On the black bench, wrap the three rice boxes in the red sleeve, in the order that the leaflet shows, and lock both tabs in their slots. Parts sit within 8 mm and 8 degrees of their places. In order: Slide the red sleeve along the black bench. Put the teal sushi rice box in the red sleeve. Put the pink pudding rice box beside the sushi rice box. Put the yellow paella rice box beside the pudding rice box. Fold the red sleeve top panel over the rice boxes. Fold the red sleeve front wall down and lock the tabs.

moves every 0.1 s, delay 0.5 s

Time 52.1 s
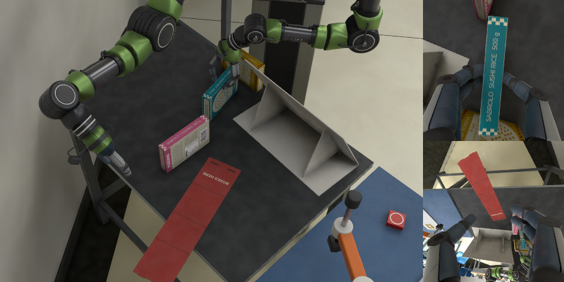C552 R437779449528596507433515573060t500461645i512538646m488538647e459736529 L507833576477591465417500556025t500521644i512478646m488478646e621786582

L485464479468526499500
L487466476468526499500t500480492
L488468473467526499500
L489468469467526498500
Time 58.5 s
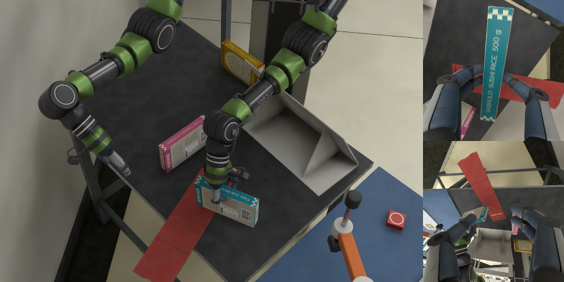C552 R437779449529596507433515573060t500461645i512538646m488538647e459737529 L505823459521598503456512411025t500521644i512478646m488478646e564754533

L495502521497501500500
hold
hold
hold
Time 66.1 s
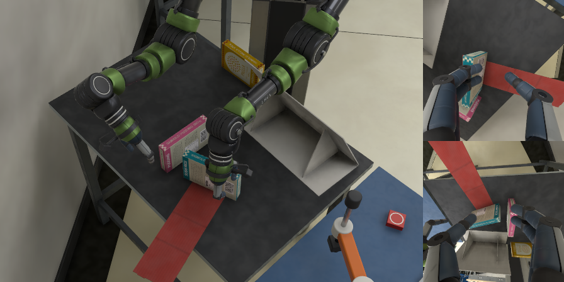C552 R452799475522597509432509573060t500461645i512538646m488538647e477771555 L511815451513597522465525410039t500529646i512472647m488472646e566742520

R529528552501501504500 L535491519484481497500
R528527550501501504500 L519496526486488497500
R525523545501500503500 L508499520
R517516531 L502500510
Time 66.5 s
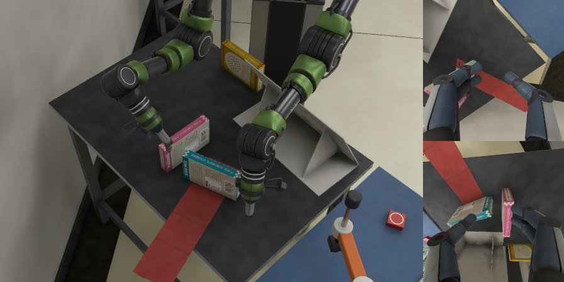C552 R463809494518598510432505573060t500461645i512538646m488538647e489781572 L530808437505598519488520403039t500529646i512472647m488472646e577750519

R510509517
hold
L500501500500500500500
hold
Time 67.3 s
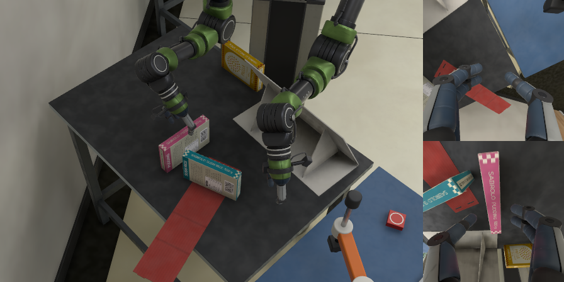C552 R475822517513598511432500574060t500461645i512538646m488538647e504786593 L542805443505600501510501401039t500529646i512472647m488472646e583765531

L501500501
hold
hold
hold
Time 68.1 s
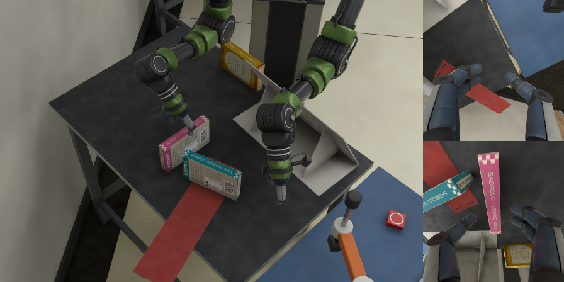C552 R475822517513598512432500574060t500461645i512538646m488538647e504786593 L542805443505600501510501401039t500529646i512472647m488472646e584765532

R504519504t500505500i500496500m500496500
R502509502t500506499i500495499m500495499
Rt500514495i500489497m500489497
R501501501t500522491i500483494m500482494
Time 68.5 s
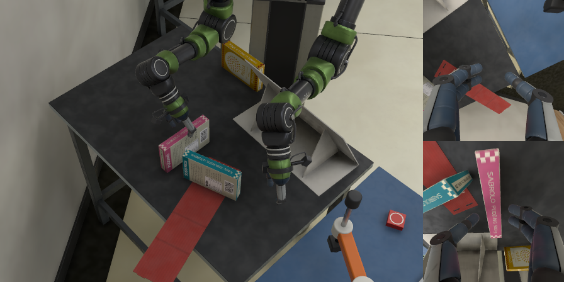C552 R476829518513599512433500574042t500470645i512529647m488530647e505786595 L542805443505600501510501401039t500529646i512472647m488472646e584765532

Rt500521491i500483494m500483494
Rt500521491i500482494m500482494
hold
hold
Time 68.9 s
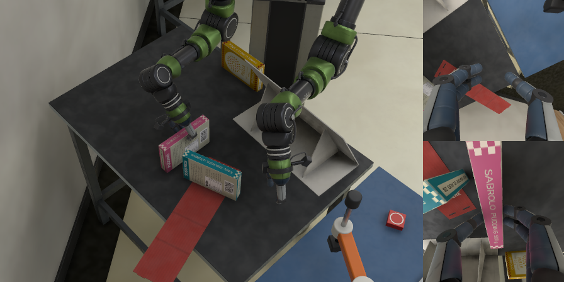C552 R477833518513599512433500574028t500478645i512522646m488523646e506786597 L542805443505600501510501401039t500529646i512472647m488472646e584765532

hold
R501500500
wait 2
R501491500
R503482502500498500500
R513477513503490504500
R528477527506481508500
R544484541508473512500
R554489549509469514500
R553496557507467515500
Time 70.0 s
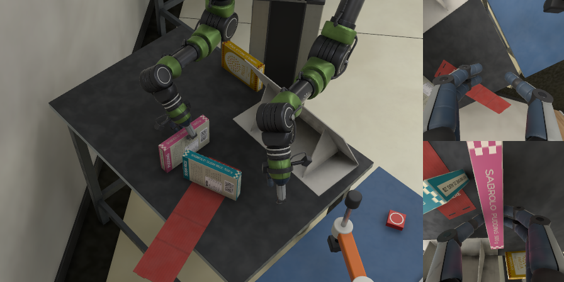C552 R477833518512599512433500574026t500479644i512522646m488522646e506787596 L542805443505600501510501401039t500529646i512472647m488472646e584765532

R545500563505466515500
R527503571503465513500 L501501501
R511503575501463511500
R497502577501461509500
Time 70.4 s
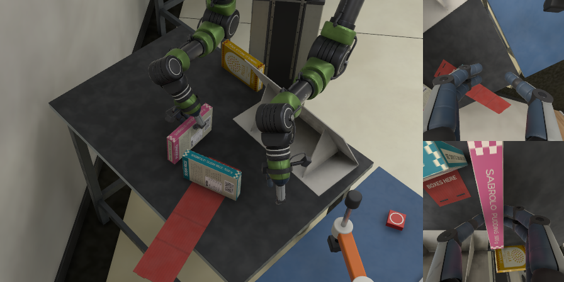C552 R486826527499598519419488557026t500479644i512522646m488522646e510786605 L541805443505600501510501401039t500529646i512472647m488472646e584765532

R492501575501458506500
R492500568501456504500
R495500558502454502500
R497500545502453501500
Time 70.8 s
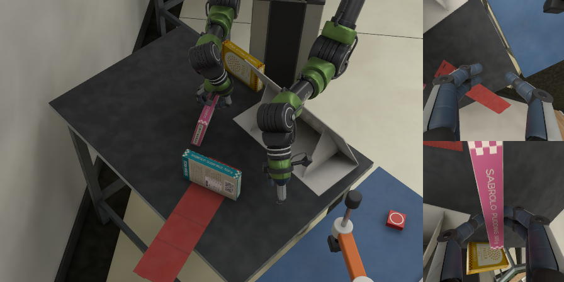C552 R499826546476595520407471524026t500479644i512522646m488522646e511783623 L542805443505600501510501401039t500529646i512472647m488472646e584765532

R498500534503452500500
R497500524503452500500
R497499517503452499500
R497499508503453499500
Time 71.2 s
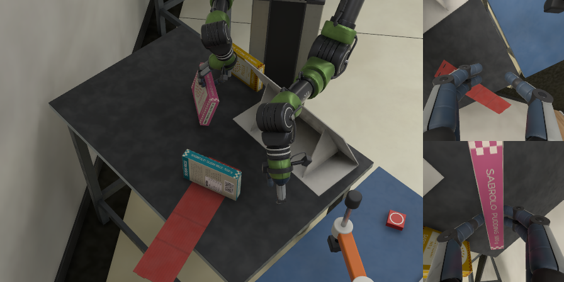C552 R497826573461592502411463472026t500479644i512522646m488522646e513766655 L542805444505600501510501401039t500529646i512472647m488472646e584765532

R498498500503453499500
R498498491503452500500
R497498483504452501500
R496498474504452502500t500520492i500482493m500482493
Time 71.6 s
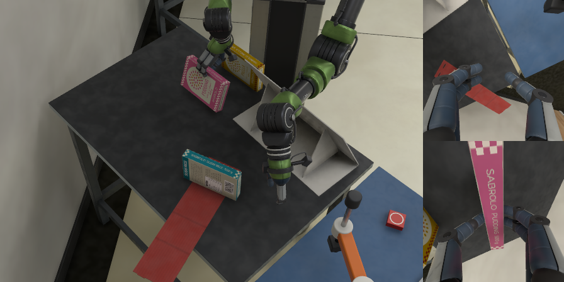C552 R496826584464592486436465432026t500479644i512522646m488522646e514758665 L542805443505600501510501401039t500529646i512472647m488472646e584765532

R496498468505452502500
R496498460505451502500
R498498455506451503500
R500498449506451505500
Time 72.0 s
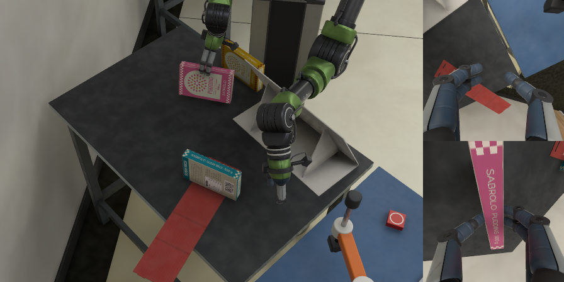C552 R495826583480594471490469406026t500479644i512522646m488522646e517756667 L542805443505600501510501401039t500529646i512472647m488472646e584765532

R502497446505451506500
R504497443504451506500
R506497442503451507500
R508498442503450508500
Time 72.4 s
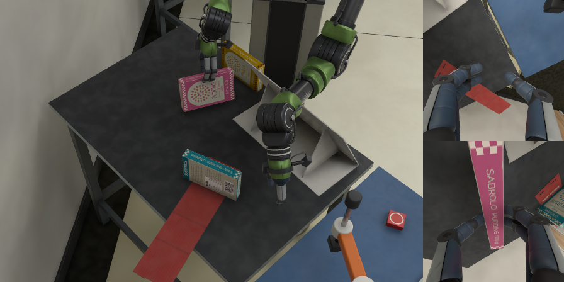C552 R494826571496595470544474414026t500479644i512522646m488522646e514765657 L542805443505600501510501401039t500529646i512472647m488472646e584765532

R510497443501450509500
R512497443500450509500
R513497445498450509500
R515499446496450509500
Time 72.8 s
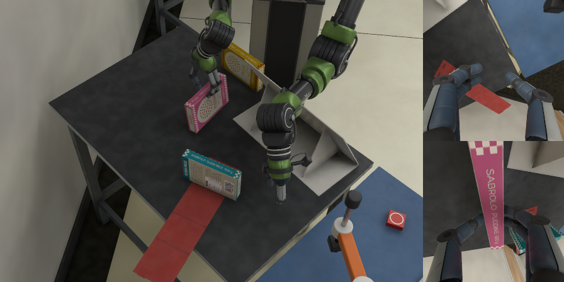C552 R494825552506597477586483452026t500479644i512522646m488522646e507776641 L542805443505600501510501401039t500529646i512472647m488472646e584765532

R516500447494450509500
R518501449492450509500
R519502452491452509500
R518503460491459508500
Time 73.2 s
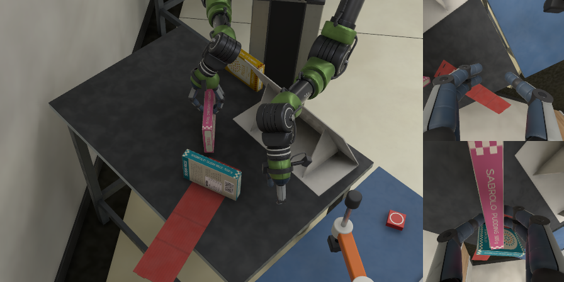C552 R497825532508598484599493509026t500479644i512522646m488522646e505782627 L542805443505600501510501401039t500529646i512472647m488472646e584765532

R515503470491468506500
R510502483494480504500
hold
hold
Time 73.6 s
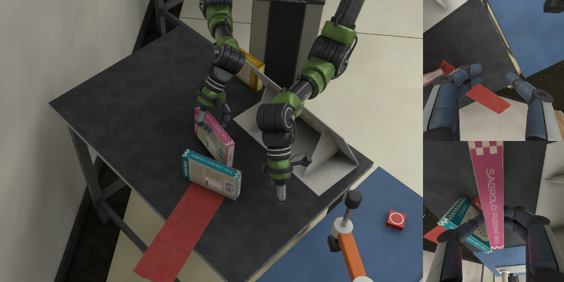C552 R501825516507598484581504558026t500479644i512522646m488522646e505784620 L542805443505600501510501401039t500529646i512472647m488472646e584765532

R501499501499500499500t500519493i500481493m500481493
hold
R501499501
R501500500
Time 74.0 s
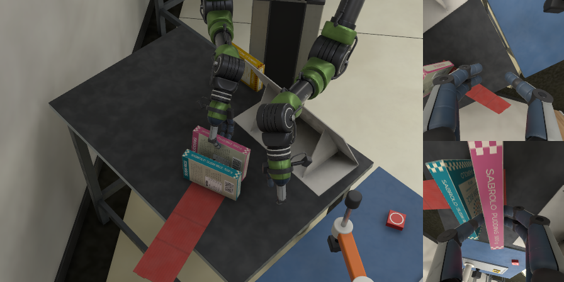C552 R506826503506597478548516586026t500479644i512522646m488522646e505785616 L542805443505600501510501401039t500529646i512472647m488472646e584765532

R499506496499500500500
R496513491
R495515489
R495513490
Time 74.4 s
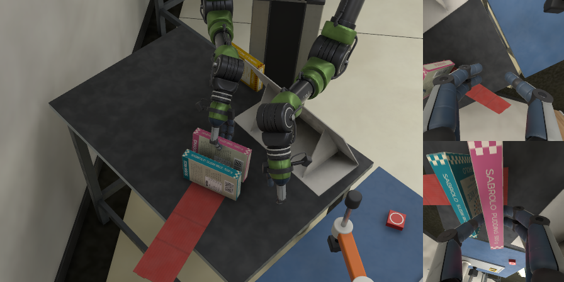C552 R507826503507597477548517586026t500479644i512521646m488521646e506785617 L542805443505600501510501401039t500529646i512472647m488472646e584765532

R497509494
R499505497
hold
hold
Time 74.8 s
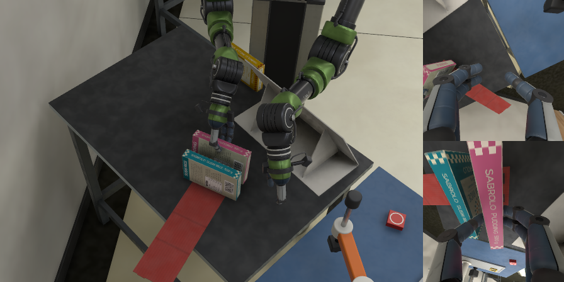C552 R506829501507597477548517586026t500479644i512521646m488521646e506785614 L542805443505600501510501401039t500529646i512472647m488472646e584765532

hold
hold
hold
hold
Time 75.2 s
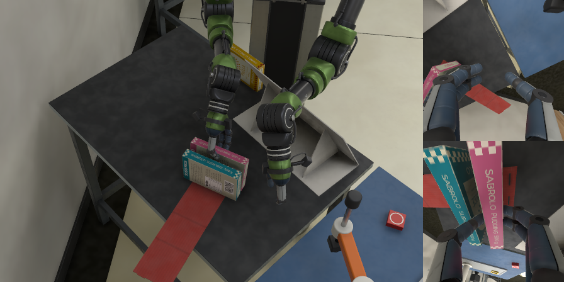C552 R505833498507597477548517586026t500479644i512521646m488521646e506785613 L542805443505600501510501401039t500529646i512472647m488472646e584765532

R500502501t500510497i500491497m500491497
Rt500501500i500499500m500499500
Rt500499500i500501500m500501500
R500500500t500498500i500503500m500503500
R499498498i500502500m500502500
R498494496
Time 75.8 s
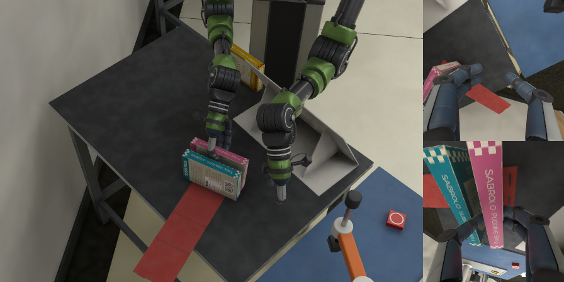C552 R504833498507597477548517586026t500478644i512521646m488521646e506785613 L542805443505600501510501401039t500529646i512472647m488472646e584765532

R497490494
R496485492
R497475492
R498467494
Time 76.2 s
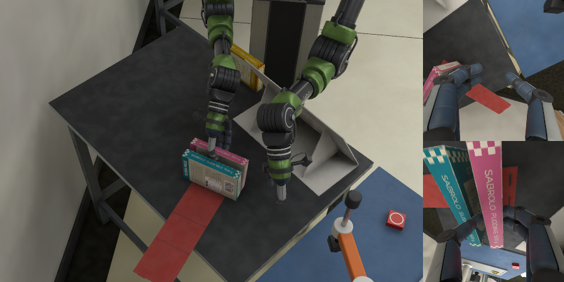C552 R504833498507597477548517586032t500476645i512524646m488524646e506785612 L542805443505600501510501401039t500529646i512472647m488472646e584765532

R499472497m500501500
Rt500499500i500501500
Rt500498500m500502500
Rt500498501i500502500
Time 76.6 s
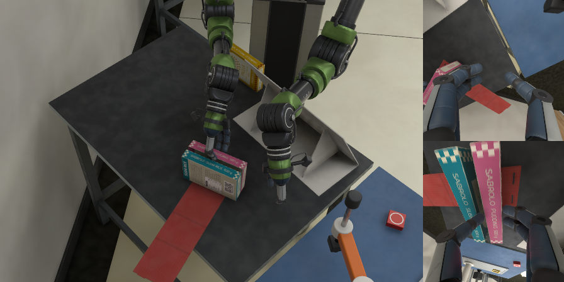C552 R503828495507597477548517586032t500476645i512524646m488524646e507786609 L542805443505600501510501401039t500529646i512472647m488472646e584765532

hold
R500501503500502499500t500495500i500505500m500505500
R495501517500510496500t500487500i500512500m500512500
R489501534501520492500
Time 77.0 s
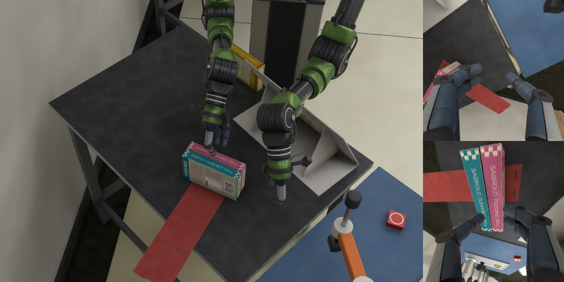C552 R502820494507597477548517586034t500474645i512525646m488525646e507786608 L542805443505600501510501401039t500529646i512472647m488472646e584765532

R484503554501531488500
R482504566501538485500
R484505574501542484500
R488506576502544485500
R494507577502545486500
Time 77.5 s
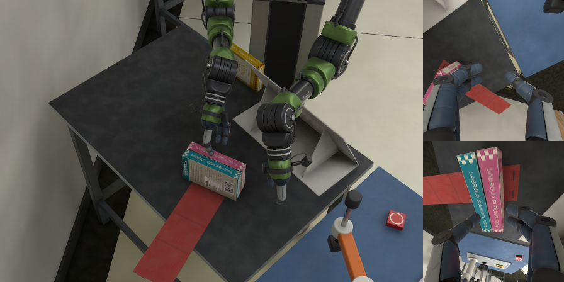C552 R501821498509597476557515581054t500464645i512535646m488535646e507785612 L542805443505600501510501401039t500529646i512472647m488472646e584765532

R498508577502545487500
R503508577502545489500
R507508577502545490500
R509508577503546491500
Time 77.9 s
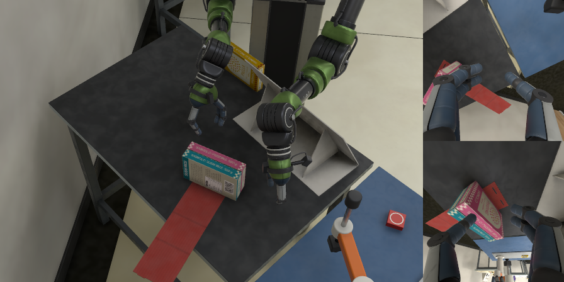C552 R495822522514595471589500546060t500461645i512537646m488538646e509780632 L542805444505600501510501401039t500529646i512472647m488472646e584765532

R509508577503546491500
R507509575503546492500
R505509572504545493500
R502509567505545494500
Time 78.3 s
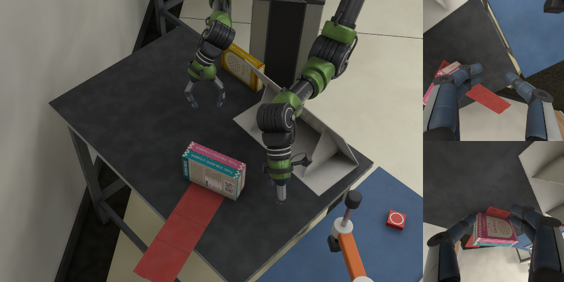C552 R496824548511593466599486494060t500461645i512537646m488538646e506769653 L542805443505600501510501401039t500529646i512472647m488472646e584765532

R501509563507544495500
R501508559508544496500
R504504555510543498500
R507500551511543500500
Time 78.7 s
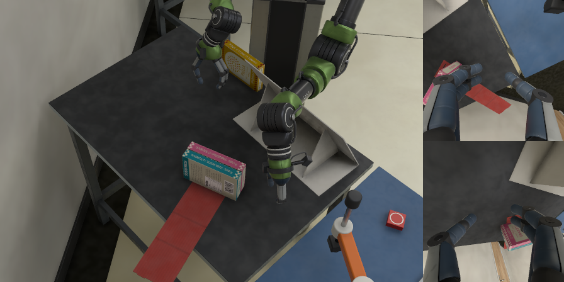C552 R498827574501593464579477443060t500461645i512537646m488538646e482755663 L542805443505600501510501401039t500529646i512472647m488472646e584765532

R512492550514544503500
R518485548516545505500
R533482541518546506500
R548484530517547505500
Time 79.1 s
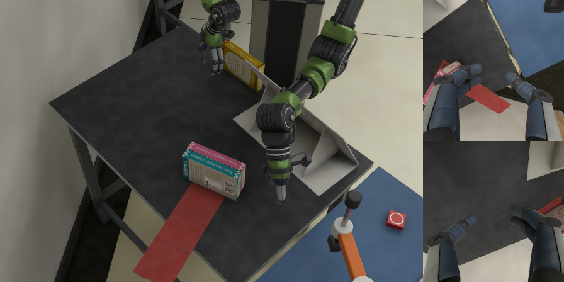C552 R498829593489596473538479410060t500461645i512537646m488538646e454748652 L542805443505600501510501401039t500529646i512472647m488472646e584765532

R562490510513547504500
R568496491508546504500
R563501482502539503500
R552503484498531502500
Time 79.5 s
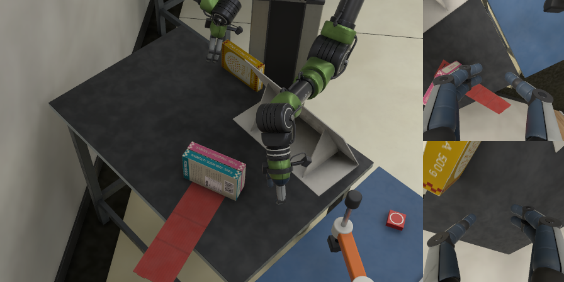C552 R502825609476597498487495401060t500461645i512537646m488538646e443749637 L541805443505600501510501401039t500529646i512472647m488472646e584765532

R533503492497519501500
R517502498498510500500
hold
hold
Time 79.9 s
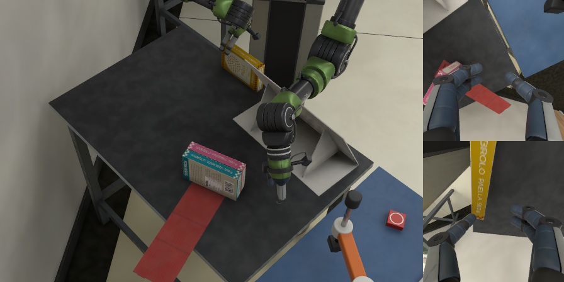C552 R523822609476595522438503422060t500461645i512537646m488538646e457763636 L542805444505600501510501401039t500529646i512472647m488472646e584765532

hold
hold
hold
R502502500
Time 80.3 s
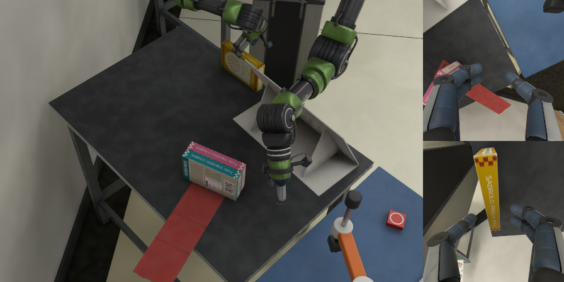C552 R531822607479595524425500433060t500461645i512537646m488538646e458766630 L542805443505600501510501401039t500529646i512472647m488472646e584765532

hold
hold
hold
R498515505499499500500t500503500i500497500m500497500
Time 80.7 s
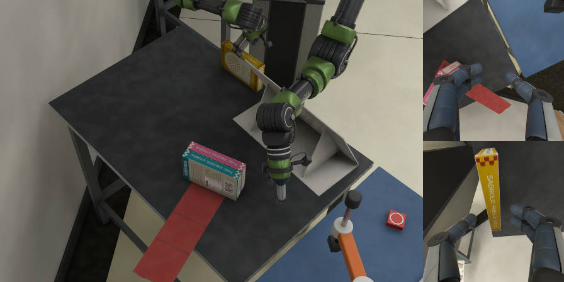C552 R531822607479595524425500434060t500461645i512537646m488538646e458766630 L542805443505600501510501401039t500529646i512472647m488472646e584765532

R496528509t500512500i500489500m500488500
R494534510i500488500
R495530509t500512500i500488500m500488500
R496519505t500508500
Rt500506498i500496499m500495499
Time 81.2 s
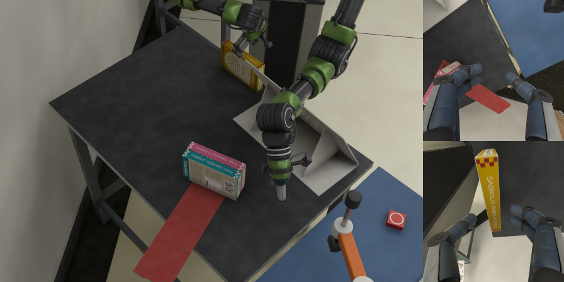C552 R531823607479595524425500434060t500461645i512537646m488538646e458766630 L542805443505600501510501401039t500529646i512472647m488472646e584765532

Rt500502500i500498500m500498500
Rt500499500i500496500
Rt500507498i500495499m500495499
Rt500517494i500488496m500487496
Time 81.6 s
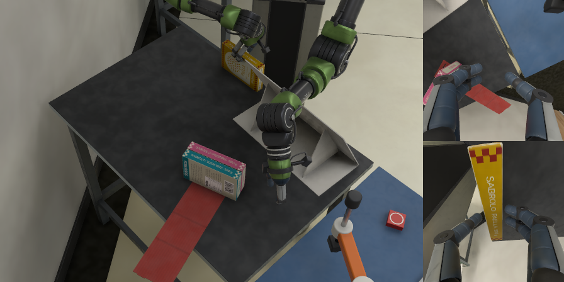C552 R529833610479595523426500433034t500474645i512525646m488525646e454765627 L542805443505600501510501401039t500529646i512472647m488472646e584765532

Rt500524490i500483494m500482494
R502499502
R502492502i500482494m500482494
R499483501500498500500
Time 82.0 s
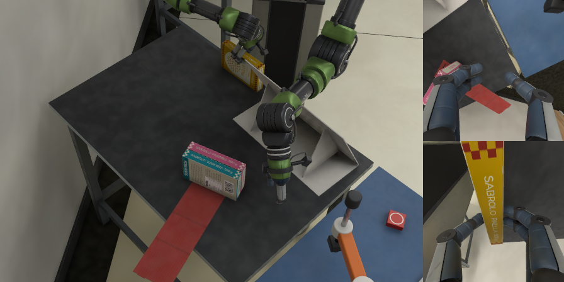C552 R529834610479595523426500433030t500476645i512523646m488523646e454764628 L542805443505600501510501401039t500529646i512472647m488472646e584765532

R486476501498488501500
R471475500497476502500
R456482499495465503500
R448491496495459503500t500521492
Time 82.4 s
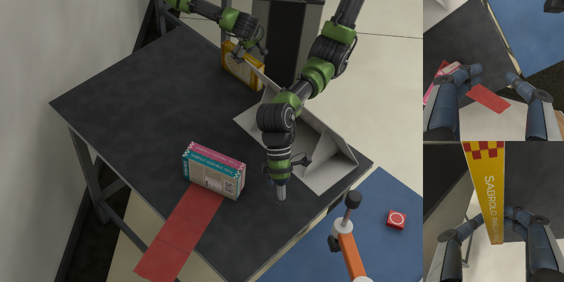C552 R529834610479595523426500433026t500479644i512522646m488522646e454764627 L542805443505600501510501401039t500529646i512472647m488472646e584765532

R446498492493456504500
R447501486492456504500
R454501478489457502500
R462501470488458501500t500520493i500483494
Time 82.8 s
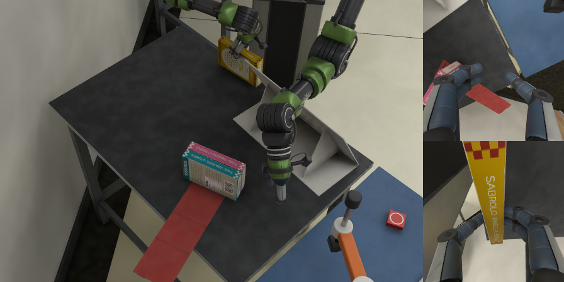C552 R522827610475595516438497421026t500479644i512522646m488522646e450761628 L542805443505600501510501401039t500529646i512472647m488472646e584765532

R475501464488459499500
R487502460489459498500
R495500466494461499500t500519492i500484494m500483494e534492581
R498499474499462502500m500484494e555499592
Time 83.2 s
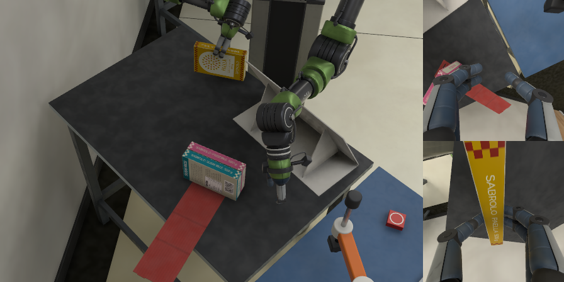C552 R503826606469595493485488402026t500479644i512522646m488522646e439752624 L542805443505600501510501401039t500529646i512472647m488472646e584765532

R498497479503464505500t500518493
R500497475505463507500
R501498468506463508500
R503498457506460509500
